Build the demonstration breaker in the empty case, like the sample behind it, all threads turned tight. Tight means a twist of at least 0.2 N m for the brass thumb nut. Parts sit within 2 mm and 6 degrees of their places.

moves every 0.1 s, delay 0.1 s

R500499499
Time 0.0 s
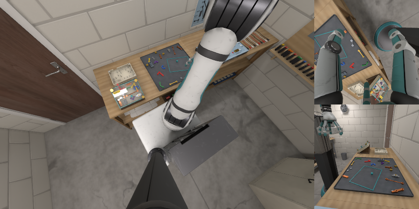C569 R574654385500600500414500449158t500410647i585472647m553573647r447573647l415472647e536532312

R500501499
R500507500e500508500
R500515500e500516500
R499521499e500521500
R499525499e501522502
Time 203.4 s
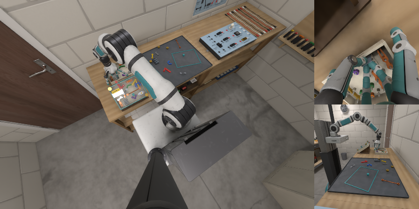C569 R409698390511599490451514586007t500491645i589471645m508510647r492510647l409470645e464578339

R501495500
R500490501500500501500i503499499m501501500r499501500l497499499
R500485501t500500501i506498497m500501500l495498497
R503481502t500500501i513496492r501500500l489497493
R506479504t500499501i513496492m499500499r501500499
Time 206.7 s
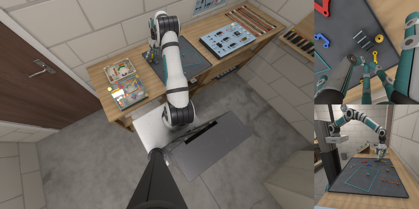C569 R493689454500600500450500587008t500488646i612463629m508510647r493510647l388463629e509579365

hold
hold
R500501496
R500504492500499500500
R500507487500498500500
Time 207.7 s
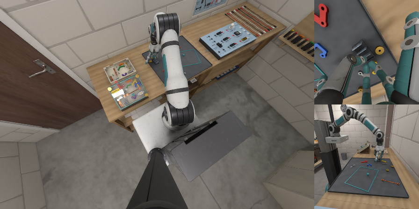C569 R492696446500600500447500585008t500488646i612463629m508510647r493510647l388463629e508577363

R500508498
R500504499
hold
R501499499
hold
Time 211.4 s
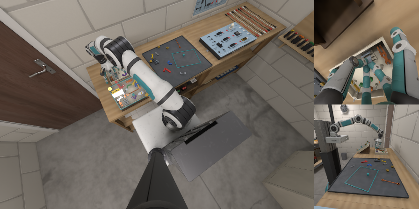C569 R407692393524596489451522584000t500494645i589471645m506507648r494507647l411471645e461585340

hold
R501499499
hold
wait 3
R503499500t500515490m487486488l500500499
hold
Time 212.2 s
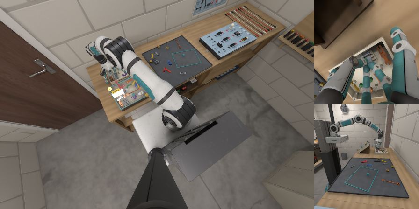C569 R407693393524596489451522584000t500494645i589471645m506507648r494507647l411471645e461585340

hold
R502498500
hold
hold
R501501499502500501500r512485487
R502503498504499502500
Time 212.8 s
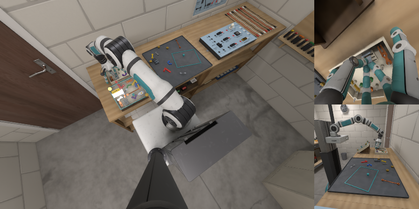C569 R407693393524597490451520585000t500494645i589471645m506507648r494507647l411471645e461584340

R502503497505499503500
R502502498505499503500
R502503499504499502500
R501504500
R501504499501500500500
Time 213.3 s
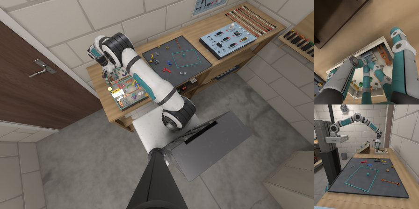C569 R407695393520598498448512585000t500494645i589471645m506507648r494507647l411471645e461580338

R501503499
R501501500
R501501500
R501500501
R500500501m488487489
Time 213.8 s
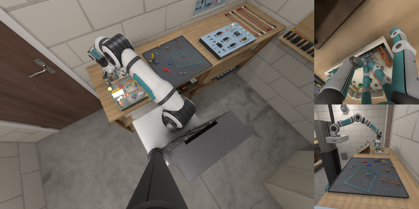C569 R407697393520598498449512585000t500494645i589471645m506507648r494507647l411471645e461581338

R500500502
R500500501
hold
R500499498500500501500
R500499497
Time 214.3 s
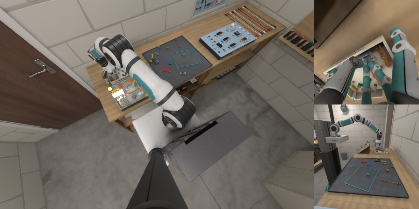C569 R407697393520598498448512585000t500494645i589471645m506507648r494507647l411471645e461582338

R501500498499501502500
R503500499499501504500
R504499500499501506500
R504499500499502507500
R504500500499502506500
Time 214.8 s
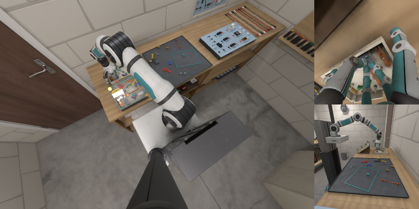C569 R407698393512599496450510586000t500494645i589471645m506507648r494507647l411471645e463578339

R503499500500501504500
hold
hold
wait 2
Rt500511493m490490492r510488490
Rt500504498m497497498r503496497
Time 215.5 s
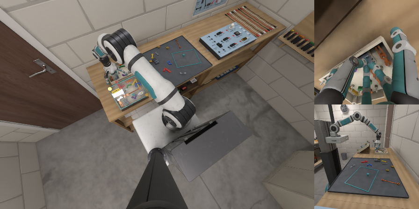C569 R407698393509600496450508586000t500494645i589471645m506507648r494507647l411471645e464577339

Rt500499500m500501500r499500500
hold
Rm500500499r500500499
Rt500499499m500500499r500500499
Rt500498499i502500499m501501499r499501499l498499499
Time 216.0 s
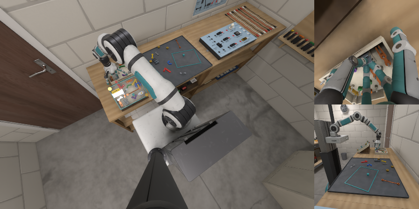C569 R407698393509600496450508586005t500492645i589471645m507509648r493509647l411471645e464577339

Rt500498500
Rt500498500
R501497500
R500494500
R500488501m500501500
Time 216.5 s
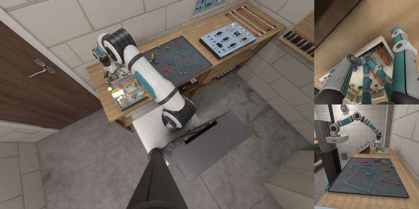C569 R407697393509600496450508586008t500490645i591471644m508510648r492510647l409470644e465576339

R500483501i503499499l497499499
R503480502t500500501i512496493l488496493
R509480504t500499501i513495492m500500499r501500500l485495490
R520485511t500499501i515495489l485495490
R531491519500499501500t500499501l489497492
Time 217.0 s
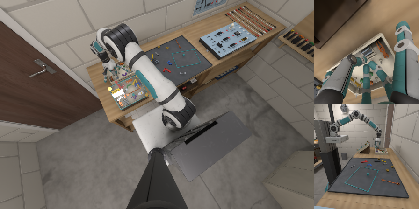C569 R411688396509600496450508586008t500489646i604466637m508510647r492510647l395466635e468571338

R542495526t500499501i508497493l493498495
R551496531500500501500l497499497
R555497534501500502500i503499497
R557498534501499502500
R557497534501499501500
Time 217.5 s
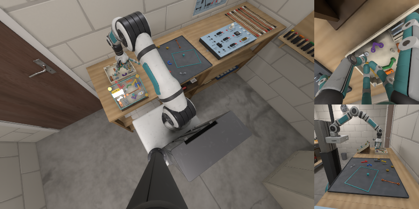C569 R437686412505600497449506586009t500488647i612464630m508511647r493510647l388464630e482565345

R556497535501499501500
R556498535501499502500
R557498534502500502500
R557497534502500501500
R556497535501499501500
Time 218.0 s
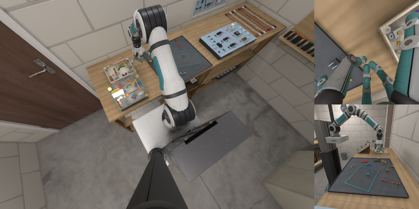C569 R468685432502600499447502585009t500488647i612464629m508511647r493510647l388463629e497565353

R554498533501499501500
R550498531501500501500
R543500526
R534503520501500500500
R523506513
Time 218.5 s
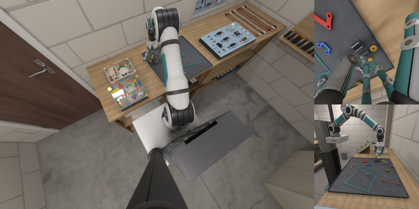C569 R492686447500600499447501585009t500488647i612464629m508511647r493510647l388463629e509572361

R514507508
R506506503
hold
R500500499
hold
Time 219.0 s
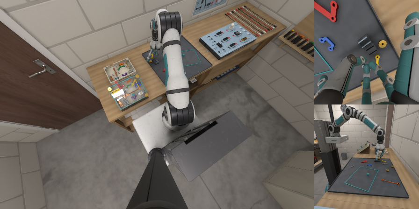C569 R496688450500600500447500585009t500488647i612464629m508511647r493510647l388463629e510575363

hold
hold
hold
hold
R499499498
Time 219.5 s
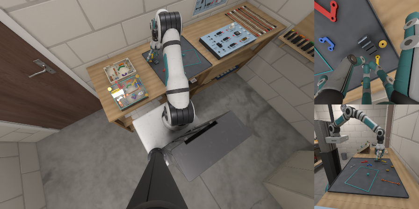C569 R496689450500600500447500585009t500488647i612464629m508511647r493510647l388463629e510575363

hold
hold
hold
R500501496
R499503492
R499507487
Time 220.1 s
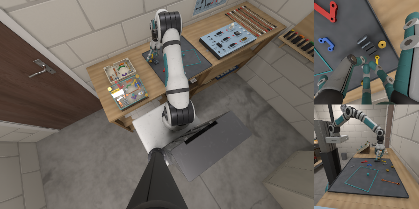C569 R496689449500600500447500585009t500488647i612464629m508511647r493510647l388463629e510574362

R499510484
R499513484
R500515488
R500515493
R500513496
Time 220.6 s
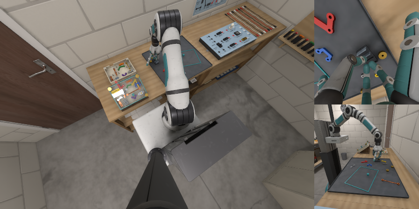C569 R495696442500600500447500585009t500488647i612464629m508511647r493510647l388463629e509573362

R500508498
hold
hold
R501499499
hold
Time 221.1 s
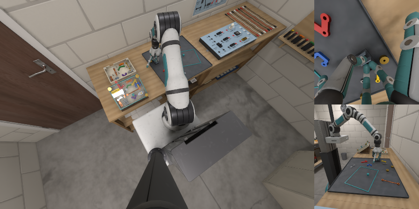C569 R495699442500600500447500585009t500488647i612464629m508511647r493510647l388463629e509574362

hold
hold
Rt500503500m498497500r502497500
Rt500505500m497496500r503496500
Rt500505500m496496500r503496500
Rt500505500m495495501r505494502
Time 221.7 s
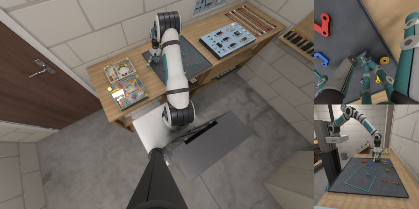C569 R495700442500600500447500585004t500491647i612464629m507509647r493508648l388463629e509574362

R500496499t500501499m495494501r502498499
R500490499t500507495i498501502m494494494r506493493l502501502
R498484498t500514490i495502504m491489488r510488487l506502505
R495477496t500519487i494502505m489486485r512486486
R486477492i494502505m489486487l506502505
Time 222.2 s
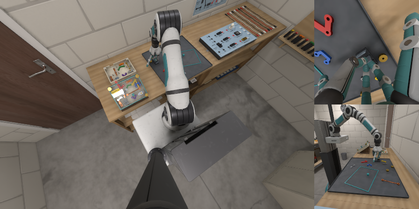C569 R494695441500600500447500585001t500493646i609465632m506507648r494507647l391464632e509570360

R473483486499500499500t500516489i494502505r511485488l506502505
R460491478498500497500t500516490i494502505l506502505
R450495473498500496500i494502504m489486489l506502504
R444496470498500496500i494502504l506502504
R442497469498500496500i493502504l506502504
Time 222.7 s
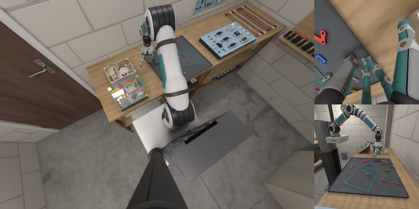C569 R474688431505600498447504585000t500494646i601468639m506507647r494507647l400467639e497565353

R441498469498500495500t500516489i493502504l507502504
R442498469498501495500i493502504
R442497469497501495500i493502503
R442496470497500495500m489486489l504501502
R442498470498500495500
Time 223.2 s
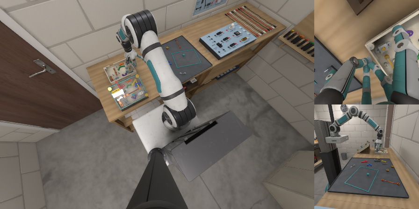C569 R442687414515599494449513585000t500494645i591471644m506507647r494507647l407470643e479570347

R443498470498500496500
R446498471498500497500l502501501
R451499474498501497500
R460503478498501498500
R470508483499500499500
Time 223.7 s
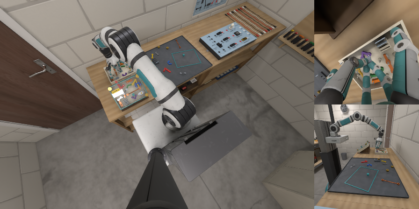C569 R413687399523597490451520585000t500494645i589471645m506507647r494507647l410471645e464582341

R481510489500500499500m490487489r512484487
R493509495
R499507499
R501504500
R502502500
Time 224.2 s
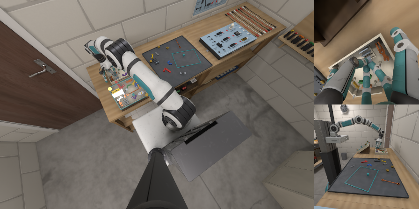C569 R405692395524596490451521585000t500494645i589471645m506507647r495507647l410471645e460588341

R502501499
Rm490487490
hold
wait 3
R503498501t501516489m490488491
hold
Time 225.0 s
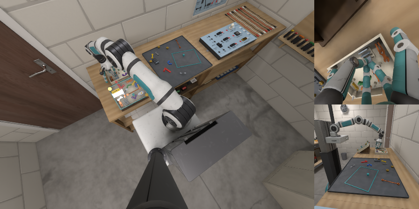C569 R406693395524596490451521585000t500494645i589471645m506507647r495507647l410471645e460588341

hold
hold
R502501498501500501500
R502503498502500502500
R502503499502499503500
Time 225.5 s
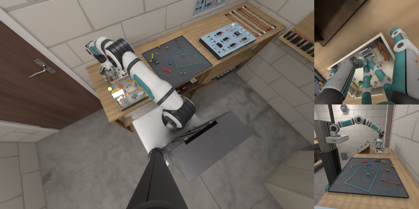C569 R406693395523597491451520585000t500494645i589471645m506508648r495507647l410471645e461587340

R502502499502499503500t501516489r513483486
R502503499502500502500
R502503499
R501503499500500501500
R501503500t501516489m490489491
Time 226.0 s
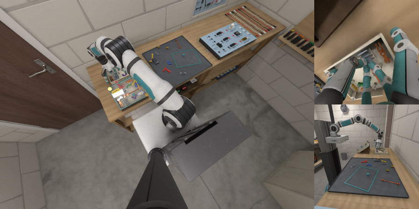C569 R406695395520598494450516585000t500494645i589471645m506508648r495507647l410471645e461585340

R502502500t501516489
R501501500t501516489
R501501501t501516489
R500500501t501516489m490489492
R500500501t501516489
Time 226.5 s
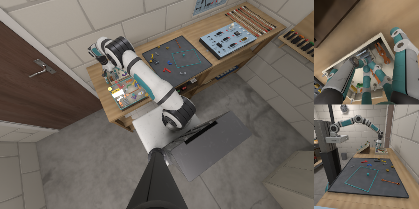C569 R406697395520598493450516585000t500495645i589471645m506508647r495508647l410471645e461586341

R500500501t502516489r513482485
R500499500t502516489
R500499498t502516489
R500499497500500501500t502516489
R501499498500501502500t502516489
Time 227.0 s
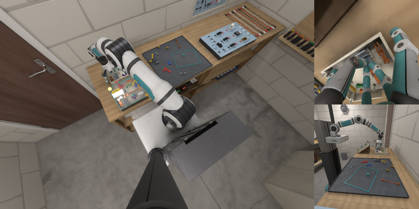C569 R405697395520598493450516585000t500495645i589471645m506508648r495508647l410471645e461586340

R503499499499501504500t502516489
R505499500499501506500t502516489
R505500500499502507500t502516489
R504500500499502506500t502516489
Rt502516489
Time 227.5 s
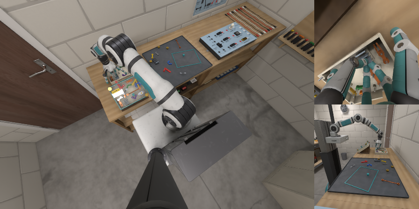C569 R406697395510599491450513586000t500495645i589471645m506508648r495507647l410471645e464581341

R502500500500500501500t502516489
Rt502516489
Rt502516489
R502500499t502512492m492492494r511486489
Rt500504498m497497498r504495497
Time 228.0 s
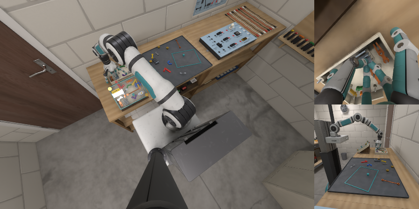C569 R406697395509599491451512586000t500495645i589471645m506508648r495507647l410471645e464581341

Rt500499500m500501500r499500500
hold
Rm500500499r500500499
Rt500499499m500500499r500500499
Rt500497500i503499499m501502499r499502499l497499499
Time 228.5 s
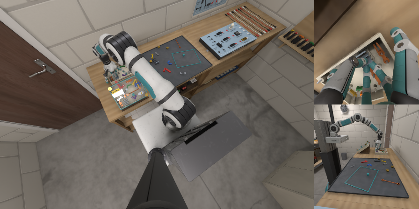C569 R406698395509599491451512586004t500493645i589471645m508510648r493509648l410471645e464581341

hold
hold
R500496500t500497500m501501500
R500493501
R500488501t500499500i502500499l499500499
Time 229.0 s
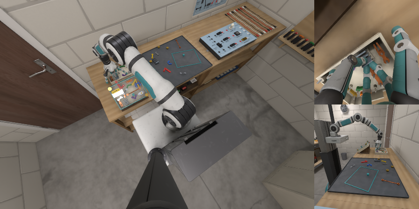C569 R406697395509599491450512586009t500489645i592470644m509511647r492511647l407470644e464581341

R501484502i503499498l498499498
R504481502t500500501i511496494m499499500l490497494
R509480504i512496492m499499499r500499500l487496492
R520485510500500501500t500499501i512496491l487496491
R532492516i511497492l492497494
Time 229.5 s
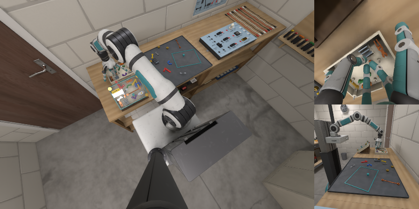C569 R408688397508599491450512586009t500489646i602467638m508511647r492511647l397466637e468575341

R544495523501499501500i507498494m499500500
R553496527501499501500i505498496l496499497
R558497529502500502500l495499495
R559497530502499502500i504499496l496499496
R559497530502499501500l496499496
